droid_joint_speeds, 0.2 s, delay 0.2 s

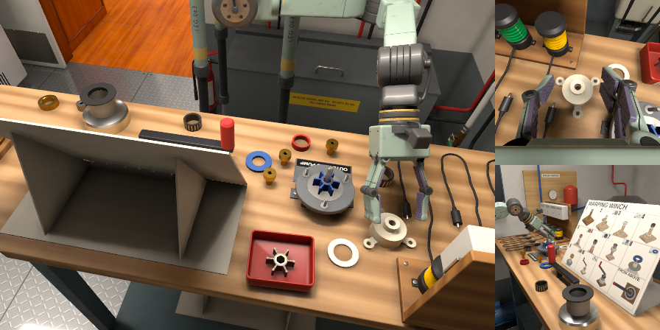R joints -103 90 81 111 104 56 -24, 705 385 68, 70 16 -69, 21 -98 0, 72. Torso joints 617. Base. Camera 1083 185 587, -63 -10 -77, -18 98 2

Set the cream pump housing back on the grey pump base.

[-0.01, -0.06, 0.06, 0.02, 0.08, -0.04, -0.01, 0.40, 0.000, 0.000, 0.000, 0.00]
